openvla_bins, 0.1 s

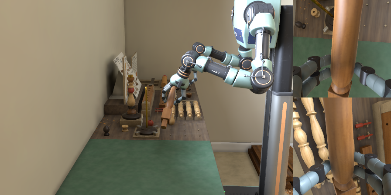R 253 -94 2192, -30 92 26, -92 -35 15, 30, tips 0 -24 145, 12 23 146, -12 24 146. L 116 15 1646, -34 80 50, 93 35 8, 30, tips 0 25 145, 12 -22 146, -12 -23 146. Base. Camera 681, -1 -96 -26

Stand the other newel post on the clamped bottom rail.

128 128 128 128 128 128 31 128 128 128 128 128 128 128 128 128 128 128 128 128 128 128 31 128 128 128 128 128 128 128 128 128 129 104 128
